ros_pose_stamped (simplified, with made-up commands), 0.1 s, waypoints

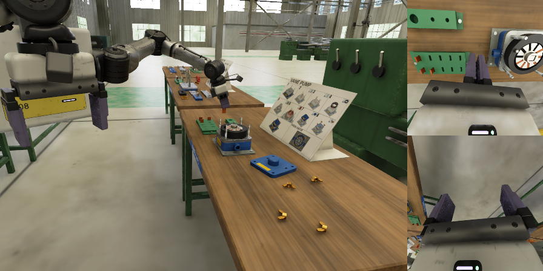R 519 -77 1131, 0 0 -100, 0 -100 0, 94. L 161 706 970, 22 26 -94, 75 -66 -1, 4. Camera 911 -175 1256, -66 66 -36, 70 72 2
right_pose: {position: {x: 0.5192, y: -0.0771, z: 1.1312}, orientation: {x: 1.000, y: 0.000, z: 0.000, w: 0.000}}
right_gripper: {position: 0.0940}
left_pose: {position: {x: 0.1608, y: 0.7064, z: 0.9697}, orientation: {x: -0.899, y: -0.403, z: -0.155, w: 0.073}}
left_gripper: {position: 0.0039}

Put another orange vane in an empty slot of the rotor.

right_pose: {position: {x: 0.5193, y: -0.0767, z: 1.1313}, orientation: {x: 1.000, y: -0.002, z: 0.000, w: 0.000}}
left_pose: {position: {x: 0.2635, y: 0.6622, z: 0.9697}, orientation: {x: -0.910, y: -0.376, z: -0.159, w: 0.066}}
left_gripper: {position: 0.0000}
